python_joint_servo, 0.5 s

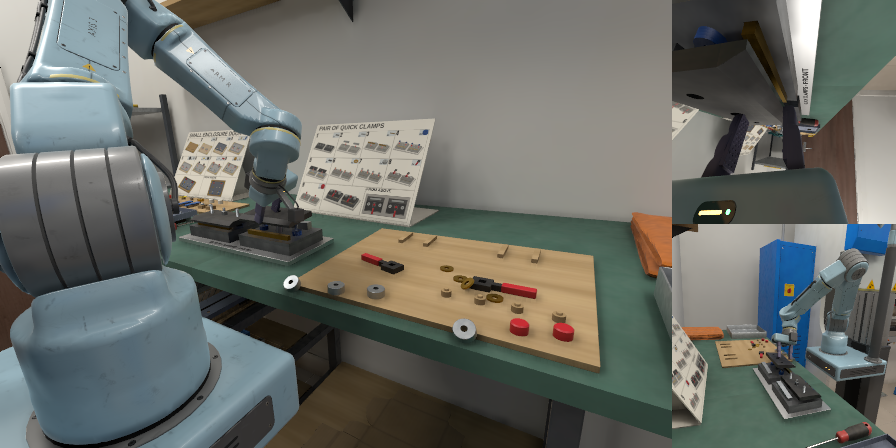R joints -65 46 -65 136 -58 -80 39, 432 195 90, 19 53 -83, -97 0 -23, 42. Torso joints 538. Base. Camera -61 -343 267, 79 55 -28, 56 -83 -6
arm.servo_j([-1.130, 0.806, -1.136, 2.377, -1.013, -1.400, 0.680])
arm.gripper.move(0.042)
torso.move(0.538)
base.move(0.000, 0.000, 0.000)

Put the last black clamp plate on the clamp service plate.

arm.servo_j([-1.086, 0.800, -1.109, 2.309, -1.118, -1.411, 0.803])
arm.gripper.move(0.072)
